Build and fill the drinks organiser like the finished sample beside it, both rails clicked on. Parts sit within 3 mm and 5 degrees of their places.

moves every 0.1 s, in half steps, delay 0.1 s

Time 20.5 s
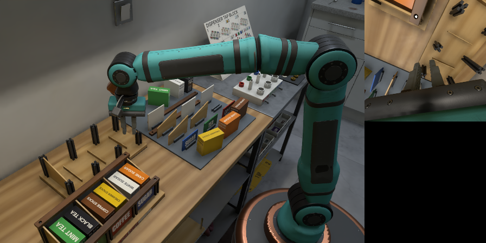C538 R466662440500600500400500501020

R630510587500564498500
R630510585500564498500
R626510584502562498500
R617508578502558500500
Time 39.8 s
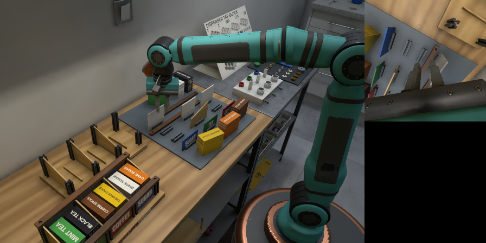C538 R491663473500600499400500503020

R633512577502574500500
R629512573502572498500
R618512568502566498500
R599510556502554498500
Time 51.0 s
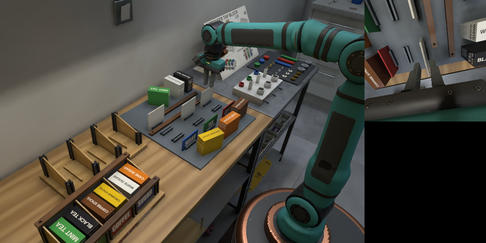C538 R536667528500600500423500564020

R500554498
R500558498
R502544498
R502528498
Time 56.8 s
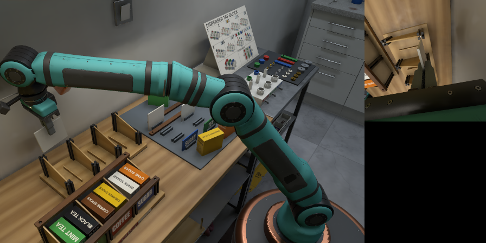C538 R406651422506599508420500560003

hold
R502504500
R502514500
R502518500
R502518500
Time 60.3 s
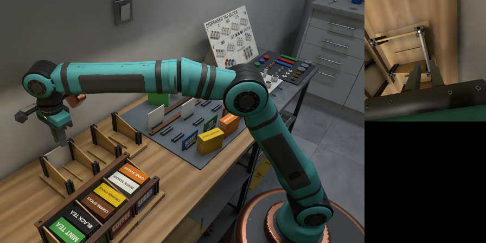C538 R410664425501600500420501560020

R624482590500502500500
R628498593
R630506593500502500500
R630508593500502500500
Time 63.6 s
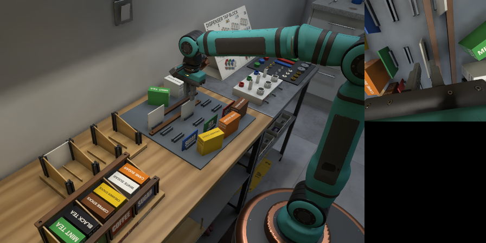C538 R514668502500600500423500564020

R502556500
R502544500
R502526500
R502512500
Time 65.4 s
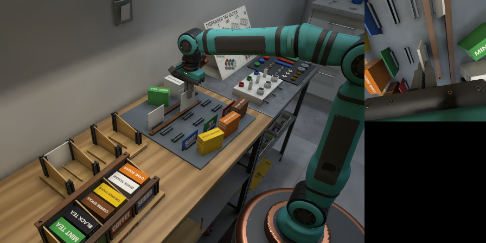C538 R513662500500600500423500564003

R389444427
R377470418502498498500
R370486415502498498500
R370492415
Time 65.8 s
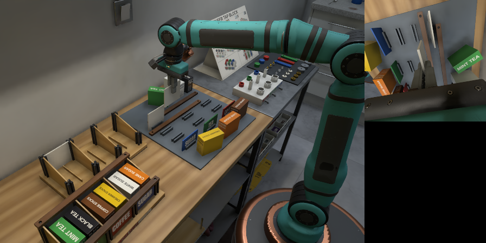C538 R494653489502600502422500563003

R370494413502498500500
R370496413502498500500
R368496413504498498500
R368496413
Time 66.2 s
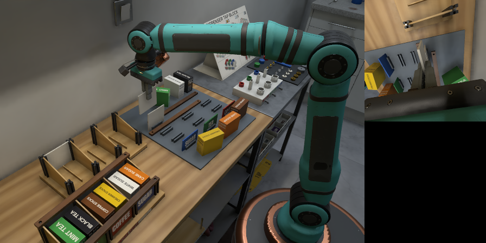C538 R472652474503600504421500562003

R370496415502498498500
R370494415502498500500
R372494415502498500500
R372494415502498500500
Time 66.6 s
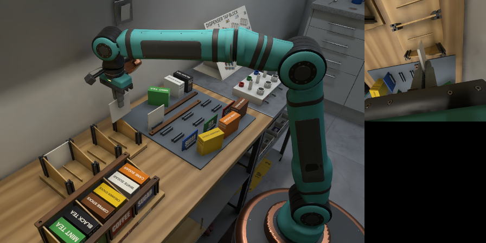C538 R452651462505600505421500561003

R377494418502498498500
R385494426502498498500
R406496438
R432496454
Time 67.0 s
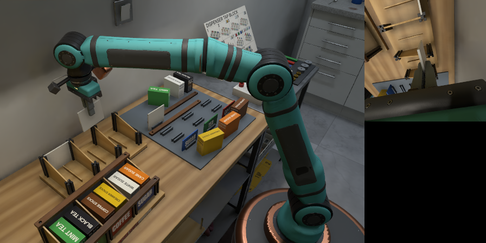C538 R430651448506600507420500560003

R462496473
hold
R496496496
hold
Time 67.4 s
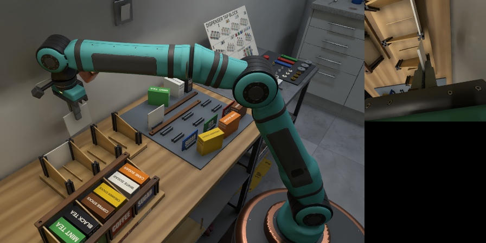C538 R421651442506600507420501560003

hold
hold
R504504500
R504514500502500500500
R504518500
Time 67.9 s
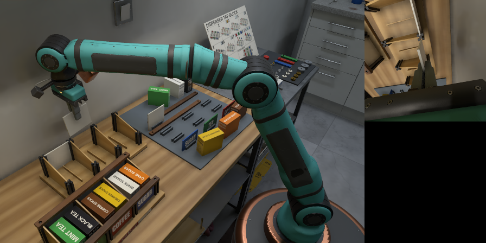C538 R420651441506600507420500560003

R502518500
R502512498
R502510498498500500500
R502510500494500505500
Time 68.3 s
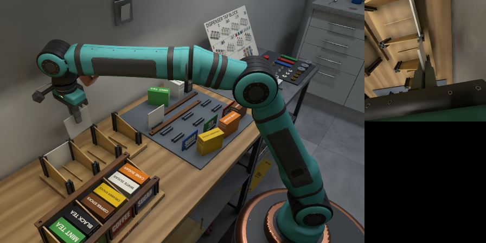C538 R420655441506599508420500560003

R504512504489500509500
R506522503487500511500
R506534503489500509500
R504556504
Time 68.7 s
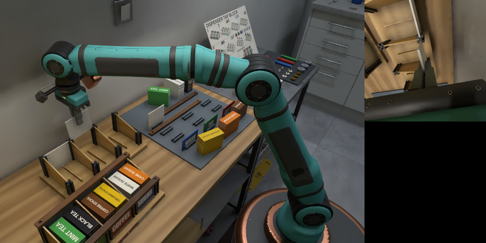C538 R421657442503600503420500560003

R502572502496500502500
R502578502
R502574500
R502554500
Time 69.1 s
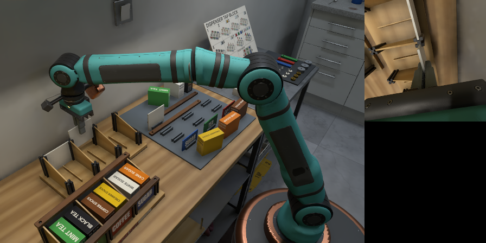C538 R421668442501600500420501560003

R502532500
hold
hold
hold
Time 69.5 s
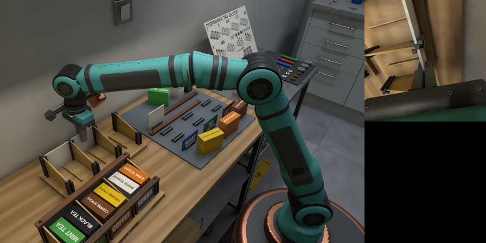C538 R421676442500600500420500560003

R502496500
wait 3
R502496500500500500510
R502496500500500500509
hold
hold
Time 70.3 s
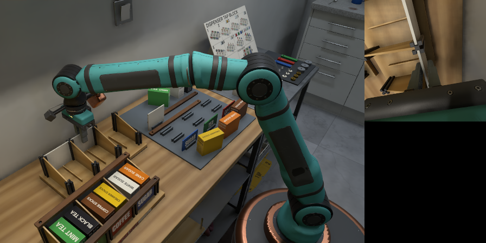C538 R421676442500600500420501560012

hold
hold
hold
hold
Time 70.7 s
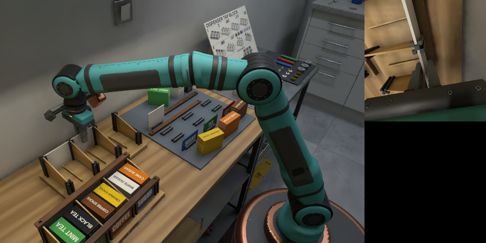C538 R421676442500600500420501560012

R504496502
hold
R504496502
hold
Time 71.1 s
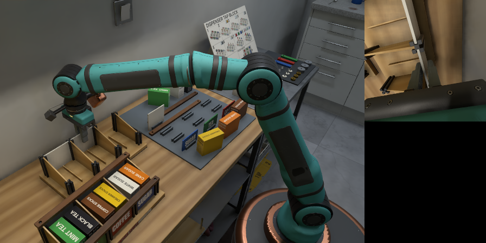C538 R421676442500600500420501560012

hold
R502472500
R506444501
R523416514
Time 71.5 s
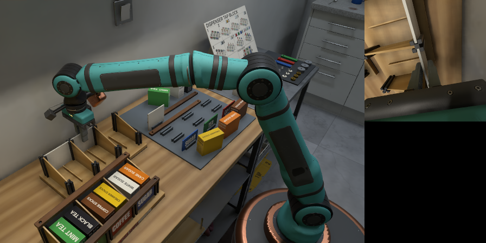C538 R421674442501600500420501560012

R547406532500500500508
R579426553
R605456571500502500500
R619488582
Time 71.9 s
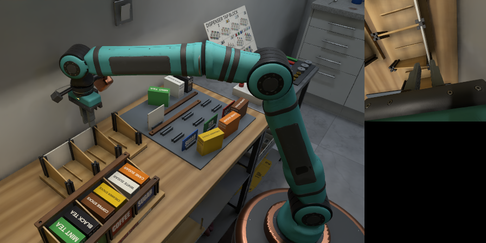C538 R430661448501600500420501560020

R624504586500504500500
R624514586
R626516586
R626516586502502500500
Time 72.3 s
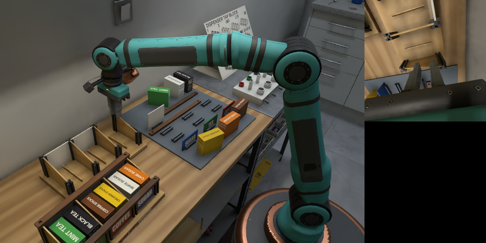C538 R450662463500600499421501562020

R626514586
R619514582502504500500
R611514577
R590512563
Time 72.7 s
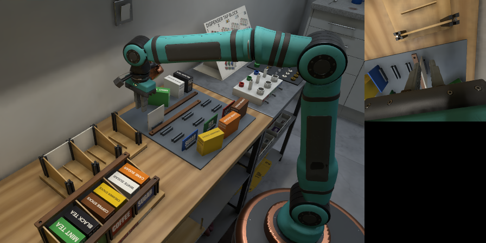C538 R469664476500600500422500562020

R568508546
R540502527
R521498512
hold
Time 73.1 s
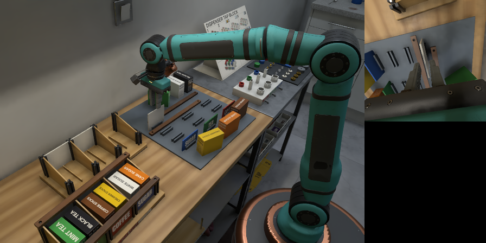C538 R481666484500600500423500563020

hold
R502498500
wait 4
R500498500
hold
hold
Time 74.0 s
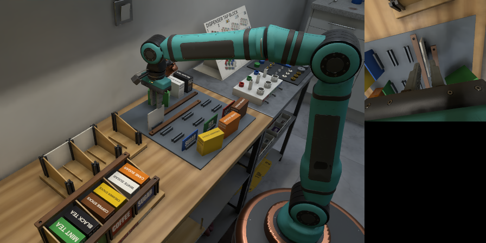C538 R482667485500600500422500563020

hold
R504518498
R504540498
R504556500
R502556500
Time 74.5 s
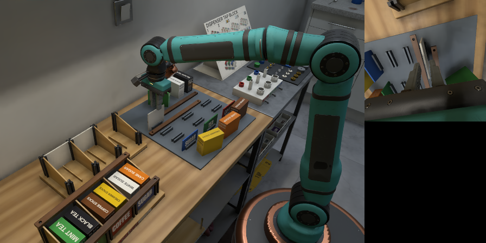C538 R482669485500600500422500563020

R502542500
R502526500
hold
hold
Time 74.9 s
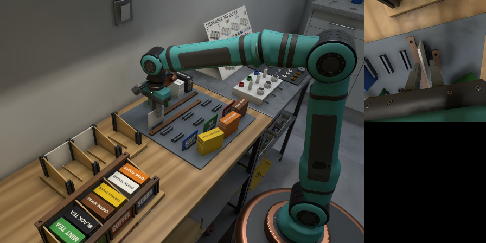C538 R482678485500600500422500563020

hold
R502498500500500500480
hold
hold
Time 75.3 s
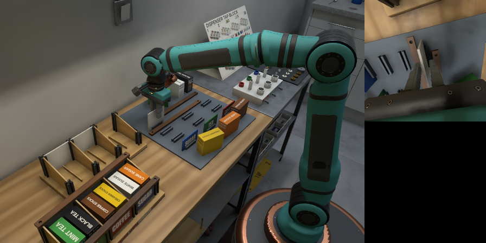C538 R482678485500600500422500563010

hold
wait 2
R502466500
R500434498
R483396489
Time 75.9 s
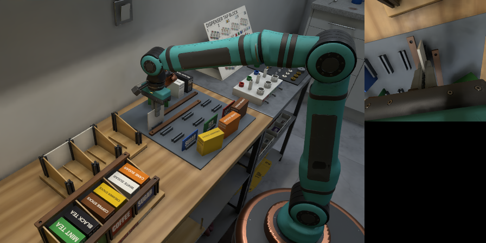C538 R482676485501600500422500563003

R458378478502500500500
R420390459504498498500
R391412443506498495500
R368438433506496495500
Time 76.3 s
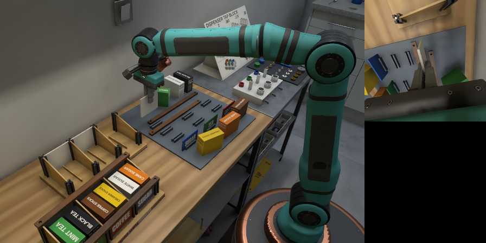C538 R473657480501600502422500563003

R359456428506496495500
R359468428508496495500
R366476431508496495500
R391490443
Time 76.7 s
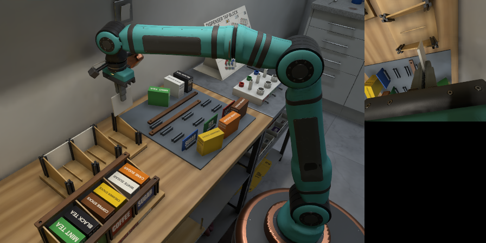C538 R450650469505600506421500561003

R420504457502498498500
R456508476
hold
R496500496
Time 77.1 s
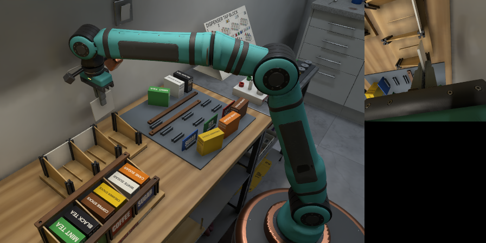C538 R436650462506599508420500560003

hold
hold
hold
R502506500
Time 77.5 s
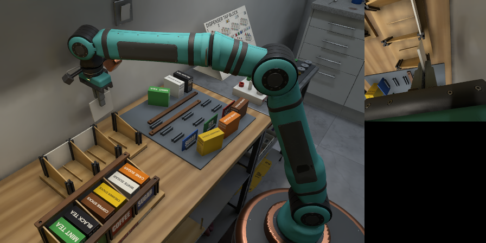C538 R436651461506600508420500560003

R502514500
R500518500
R500518500
R502514500
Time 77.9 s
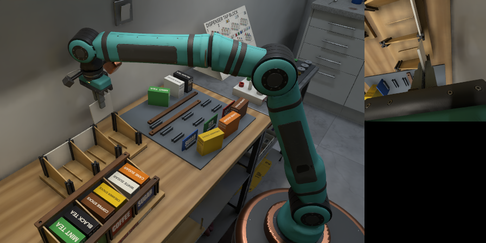C538 R436653461506600508420500560003

R502510498
R504508500494500505500
R504512502491500507500
R506522505487500509500
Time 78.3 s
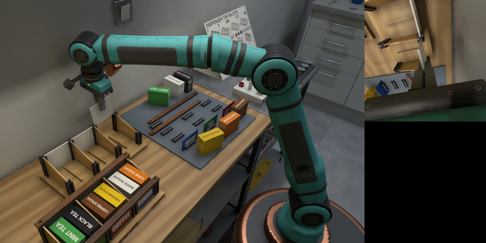C538 R436656462505600506420500560003

R506536505489500509500
R505554506
R504570502
R504578502
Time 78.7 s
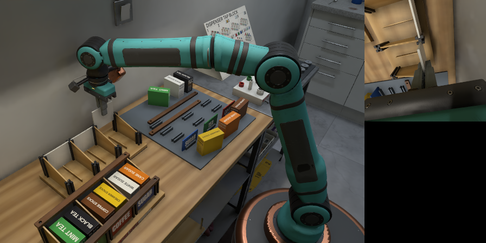C538 R436663462501600500420500560003

R504574500
R502554500
R502530500
R502510500
